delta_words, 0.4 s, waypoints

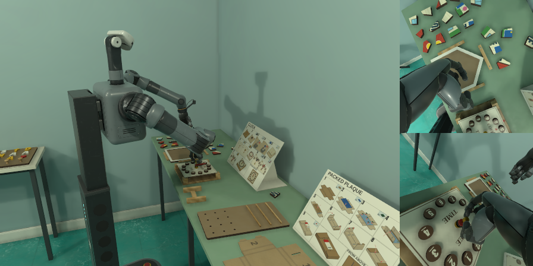R -34 754 1682, 1 100 1, -56 -1 83, 2, tips 17 32 107, 25 57 109, 6 44 65, -13 42 58. L -73 639 1951, 41 71 -58, 27 -70 -66, 14, tips 17 -25 107, 26 -68 109, 6 -44 74, -13 -40 67. Base. Camera 830, -1 32 95, 100 2 0

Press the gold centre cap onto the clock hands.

R down 3 near 4 close 2t501503499i500496498m500500500r500500501 L right 0 close 1t501500500i500501500m500500500r500500500 B500500500
